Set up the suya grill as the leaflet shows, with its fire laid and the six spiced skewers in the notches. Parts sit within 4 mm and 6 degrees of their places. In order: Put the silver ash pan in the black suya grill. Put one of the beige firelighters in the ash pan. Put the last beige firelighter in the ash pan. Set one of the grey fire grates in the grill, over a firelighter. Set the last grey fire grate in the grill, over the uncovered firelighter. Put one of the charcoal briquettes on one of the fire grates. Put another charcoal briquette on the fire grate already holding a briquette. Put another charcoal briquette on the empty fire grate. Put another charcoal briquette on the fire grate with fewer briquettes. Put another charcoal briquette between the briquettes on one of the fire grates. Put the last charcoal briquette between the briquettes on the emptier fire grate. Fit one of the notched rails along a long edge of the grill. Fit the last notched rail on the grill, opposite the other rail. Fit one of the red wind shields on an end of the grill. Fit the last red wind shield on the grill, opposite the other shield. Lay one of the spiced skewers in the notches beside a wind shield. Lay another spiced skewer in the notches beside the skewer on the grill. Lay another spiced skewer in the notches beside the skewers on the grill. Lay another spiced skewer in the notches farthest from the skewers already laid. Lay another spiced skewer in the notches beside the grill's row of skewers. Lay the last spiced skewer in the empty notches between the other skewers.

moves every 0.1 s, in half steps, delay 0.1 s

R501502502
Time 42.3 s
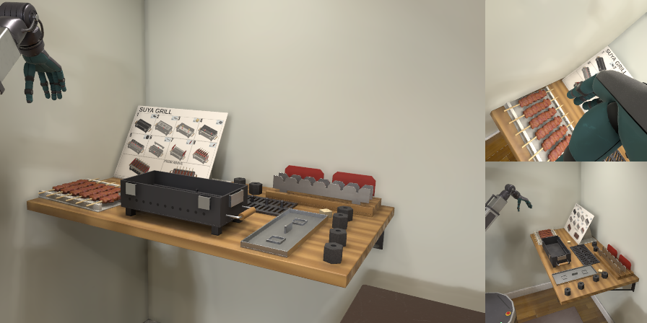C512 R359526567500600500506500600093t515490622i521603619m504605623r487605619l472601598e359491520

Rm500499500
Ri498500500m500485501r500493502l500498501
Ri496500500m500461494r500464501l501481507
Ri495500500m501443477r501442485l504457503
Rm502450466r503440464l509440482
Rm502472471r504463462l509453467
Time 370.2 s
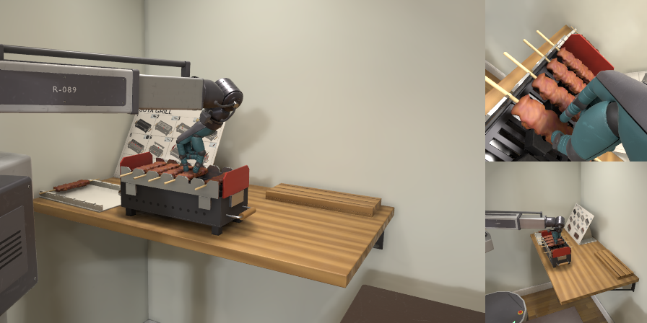C512 R464572558505600498411505545001t515533622i516563622m506536587r491531579l482532570e469519534

R500502500
Rt499500500
hold
Ri500499500
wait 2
R501496502
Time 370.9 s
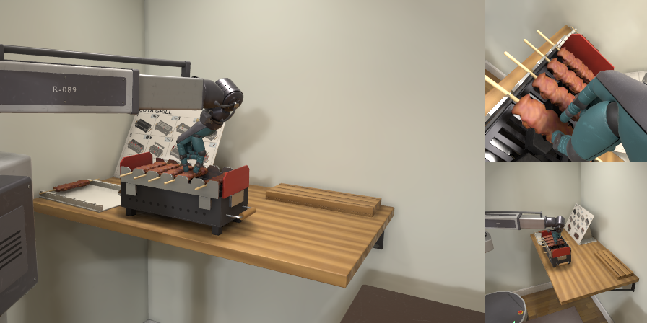C512 R464572558505600498411505545001t515533622i516563622m506536587r491531579l482532570e470519534

R501490502
R504486499
R508486497
R505492496
R502500499
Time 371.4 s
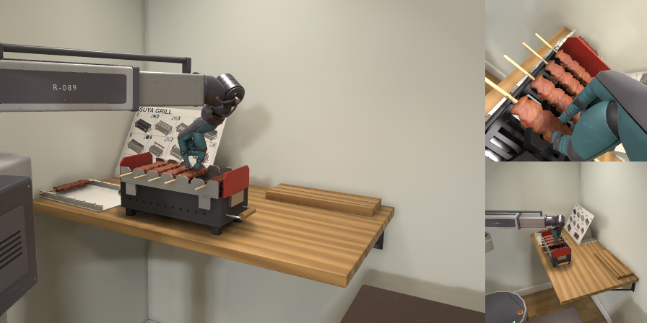C512 R465568558505600498411505545001t515533622i516562622m506536587r491531579l482532570e470516533

hold
hold
R498490501t501498500i500502500
R495476504502502499500t500495500i499505501
R477462513505504496500t500492500i499508501
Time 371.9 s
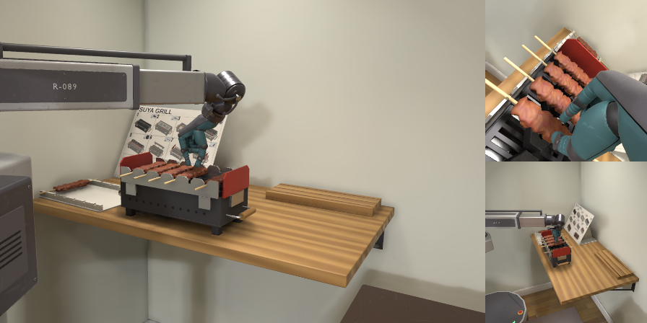C512 R465566558505600498411505545002t515532622i516563622m506536587r491531579l482532570e471515533

R456456524508508494500t500494500
R433464537508508497500
R419478546508506501500
R415492551507504505500
R414498552506502508500
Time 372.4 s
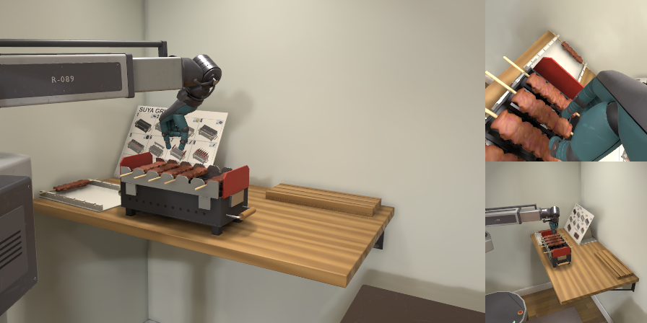C512 R449557567508600504414504551012t515525622i515570623m506536587r491531579l482532571e456507535

R413504551505500509500
R413508551505500509500
R412510553505500509500
R414510552503500510500
R414512552503500510500
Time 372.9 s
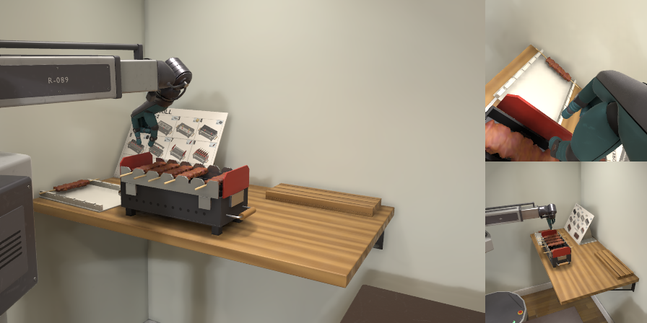C512 R425558581500600507414497551013t515525622i515570623m506536587r491531579l482532571e439509545

R414512552503498510500
R414510552501496512500
R412510553499496511500
R414510552500498510500
R414510552500498510500
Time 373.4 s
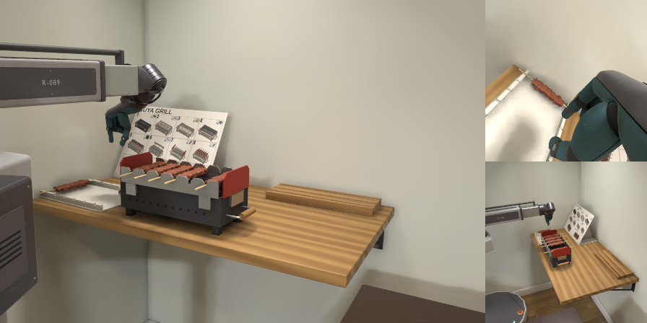C512 R401560595491599507414489549013t515525622i515570623m506536587r491531579l482532571e423513557

R414514552502498509500
R415516551505500509500
R415522551505500509500
R417534550503502508500
R424548546503502508500
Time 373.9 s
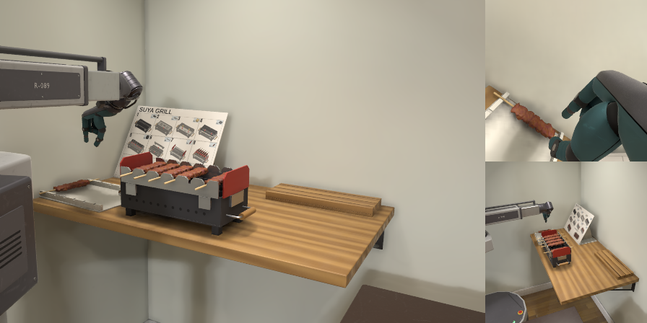C512 R377564609484598509414482548013t515525622i515570623m506536587r491531579l482532571e406518570

R431562541506502508500
R444576536506502508500
R458586528
R472590517502500503500
R486584508502500503500
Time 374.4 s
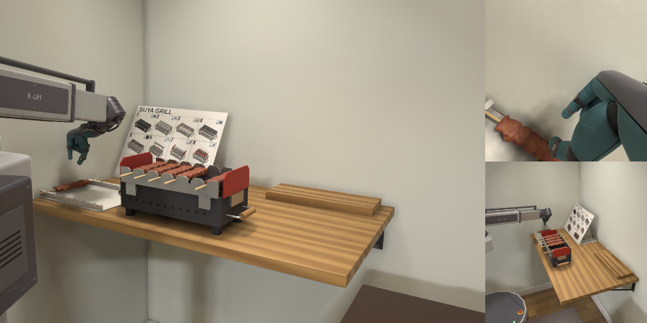C512 R361582619479597512416476549013t515525622i515570623m506536587r491531579l482532571e393534578

R495562504
R500538503
R500520500
hold
hold
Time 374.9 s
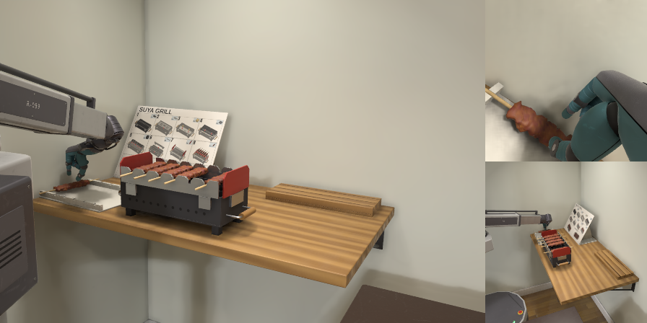C512 R360594619478597513416474549013t515525622i515570623m506536587r491531579l482532571e392547579

hold
R504512499
R505520496502500499500
R505526496
R503526498
R498524501
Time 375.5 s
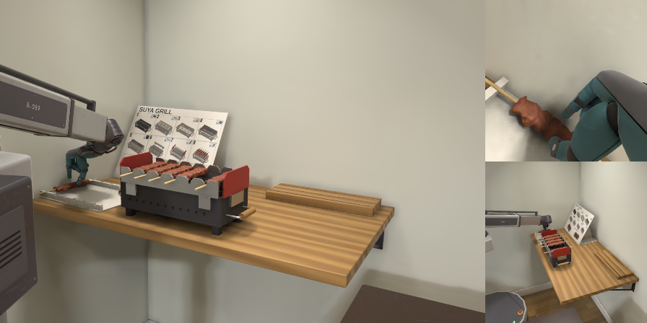C512 R360597619478597513416474548013t515525622i515570623m506536587r491531579l482532571e393550578

R495520504
R495516504
R497514502
hold
hold
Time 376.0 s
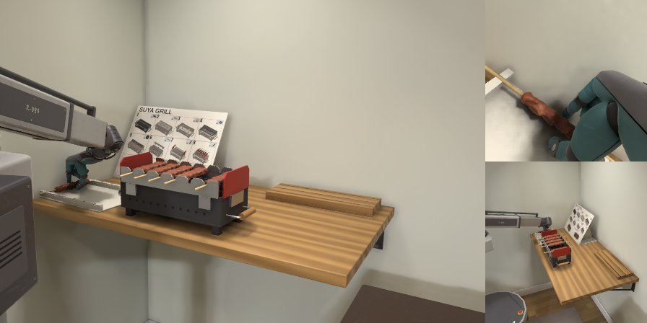C512 R359602619478597513416475548013t515525622i515570623m506536587r491531579l482532571e392554579

hold
Rt500504500i501493499
Rt500506500i501492499
Ri500498500
R500502500t500504500i500503500
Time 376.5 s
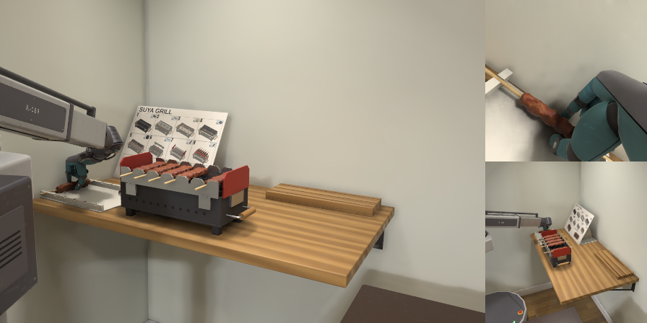C512 R359602619478597513416475548006t515529622i515565623m506536587r491531579l482532571e392554579

Rt500504500
Rt500504500
Rt500504500i500503500
Rt500504500i500504500
hold
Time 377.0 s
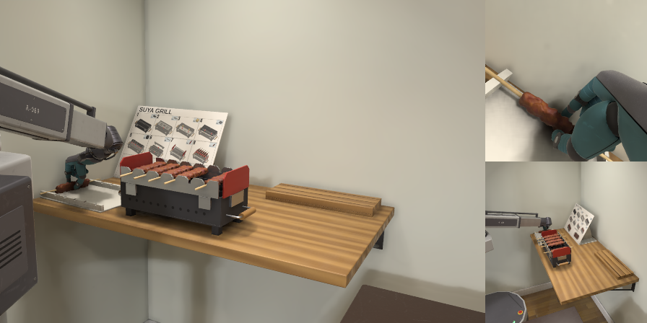C512 R359602619478597513416475548003t515535622i515570623m506536587r491531579l482532571e392554579

Rt500499500i500503500
Rt501510496i501490499m500500498r500500498l501500499
Rt503526487i503472493m500498496r500499496l501499497
Rt506538475i506458483m500498496r500499496l502499496
Rt507538473i508457479m500498496r500499496l502499496
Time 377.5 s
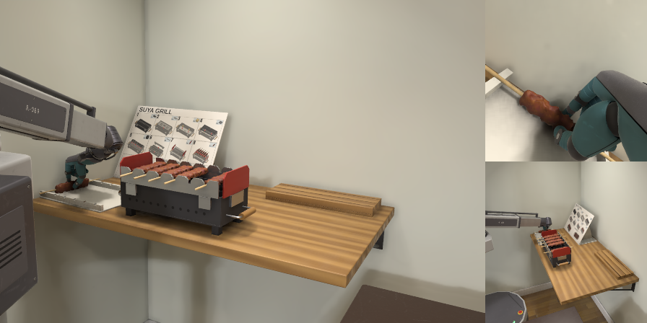C512 R359602619478597513416475548000t515540620i515566622m506535585r492531576l482531568e392554579

Rm500498496r500499496l502500496
Rt507536475i508457478m500498496r500499496l501499496
Rm500498496r500499496l501499496
Ri508457478m501499496r500499496l501499496
Rm501499496r500499496
R500498500m500499496r500499496l500500498
R500486500t506535475m500499496r500499496
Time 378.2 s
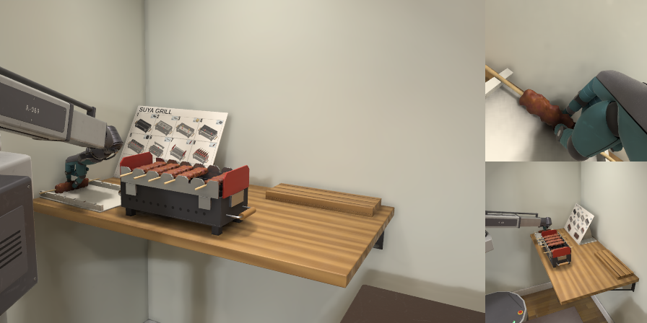C512 R359602619478597513416475548000t516542619i516566622m507535580r492528569l484530560e392554579

R500470500m500499496r500500496l500501499
R503454500m500499496l500501499
R506432498t506536475i508456477m500499496
R511414494499500498500m500499496r500500497
R517404489m500499496l501500500
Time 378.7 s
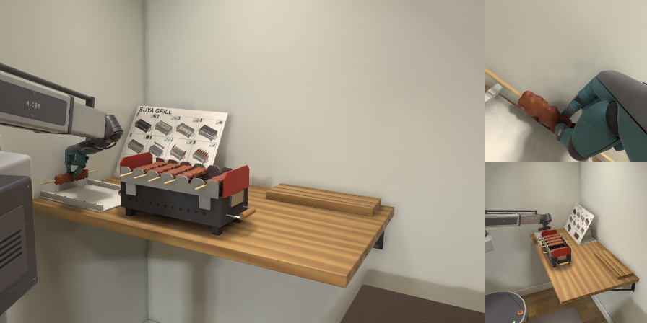C512 R360591619479597513416475548000t515543619i516566622m507533575r492528566l483531557e392544578

R527404486498498497500
R540410479499498496500
R553420471496498495500
R563436464496500495500
R575450459496500495500
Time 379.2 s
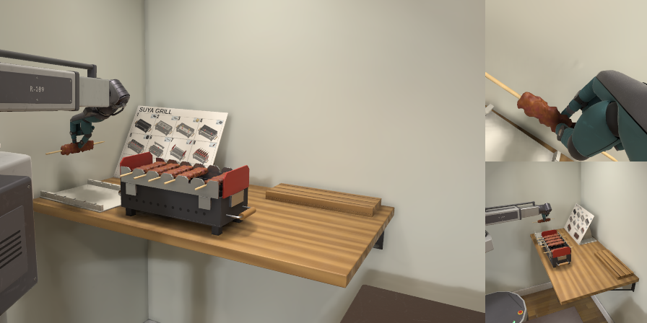C512 R369565614482598511415479548000t515543619i516566622m507533571r492528564l483531556e398521574

R583466453496498495500t507535476i508455476m500500499r500501498
R589480451498498494500
R590492450499502496500
R592498449501504494500
R592500449501504492500
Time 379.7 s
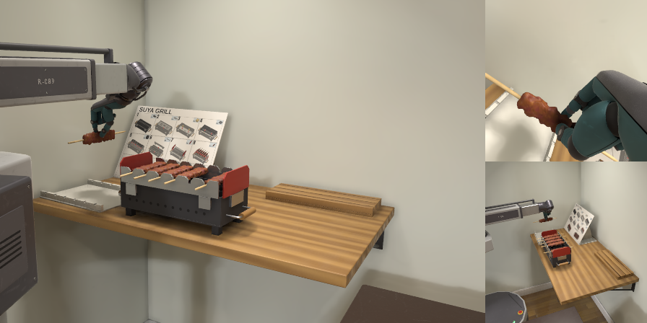C512 R391556601486599510414483549000t515543619i516566622m507533570r493529564l483531556e415512562

R590502450501504492500
R590502450501504492500
R592502449500504490500
R590502450498502491500
R590502450498502491500
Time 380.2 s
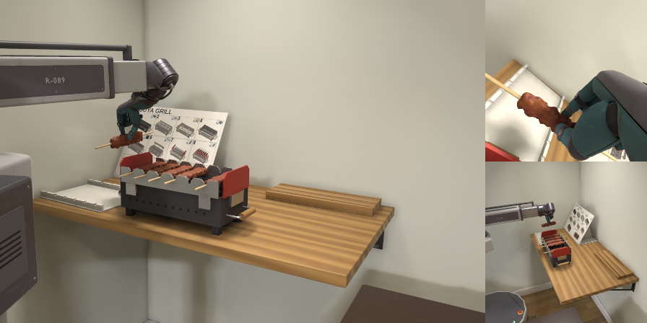C512 R416555586494599513415488552000t515543619i516566622m507533570r493529564l483531556e432509547

R590502450498500491500
R592502449497498492500
R592502449494498492500
R591500451494500492500
R593502450495498494500t508534477
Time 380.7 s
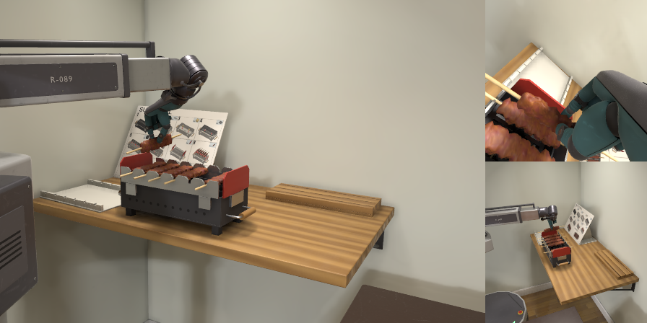C512 R441555572500599511415495552000t515543619i516566622m507533570r493529564l483531556e450507537

R591506451495498494500
R591512451493496495500
R590518450492494499500
R584530455491492502500
R573544463489490506500
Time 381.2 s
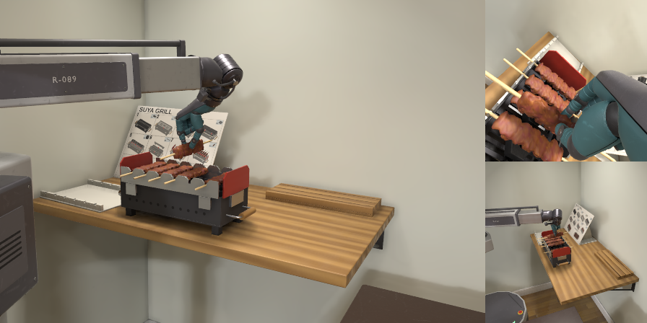C512 R466556558504600506413500550000t516543619i516566622m507533570r493529564l483531556e471507528

R550548476491492505500
R525542490494496502500
R506526498
R500512500
R498504501
